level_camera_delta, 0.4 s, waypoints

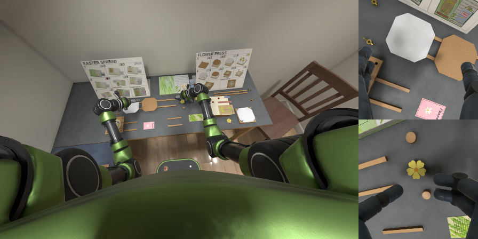R 34 798 520, -13 96 24, 99 15 -7, 40, tips 0 -29 130, 12 28 131, -12 28 131. L -352 719 437, -13 88 46, 91 -8 41, 126, tips 0 75 145, 12 -74 147, -12 -74 147. Base. Camera 851, 0 91 41, 100 0 0

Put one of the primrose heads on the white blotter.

R493524517476463481501t500500500i500500500m500500500 L500500500
